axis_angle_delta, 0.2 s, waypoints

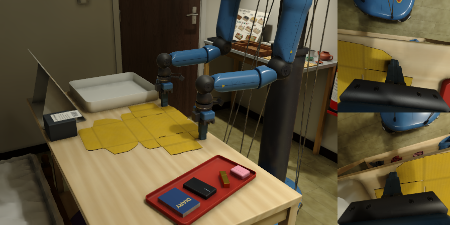R 434 -220 12, 0 -1 -100, 0 100 -1, 0. L 431 162 12, 0 1 -100, -1 100 1, 0. Base. Camera 1073 1239 663, -38 -83 -40, -91 41 0

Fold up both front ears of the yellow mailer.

right position: -1.1 1.6 -0.1; rotation: 1.00 -0.05 0.06 0.6; gripper: 0.1
left position: -1.1 0.9 -0.1; rotation: -0.95 0.29 -0.10 0.4
base: 0.0 0.0 -0.1
